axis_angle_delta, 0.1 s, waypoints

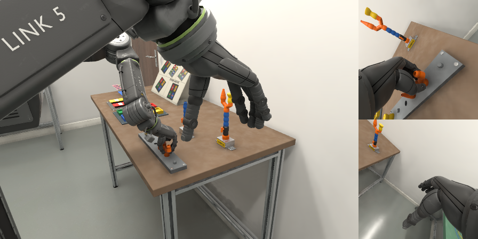R 360 -465 312, 0 0 -100, 100 0 0, 81, tips 13 -10 103, 18 89 104, 3 89 105, -11 90 102, -24 88 86. L 457 -29 37, 0 25 -97, -100 -1 0, 11, tips 13 -26 104, 21 -50 106, 5 -51 105, -8 -34 53, -18 -33 48. Base. Camera 184 -703 439, 41 84 -37, 89 -45 -4

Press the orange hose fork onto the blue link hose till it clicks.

right position: 0.0 0.0 0.0; rotation: -0.75 -0.60 0.27 0.1
left position: 0.0 0.0 4.0; gripper: 0.0; thumb: 0.1 -1.4 -0.4; index: -0.2 0.8 -0.2; middle: 0.0 0.7 -0.3; ring: 0.0 0.0 -0.3; little: 0.0 0.0 -0.3
base: 0.0 0.0 0.0
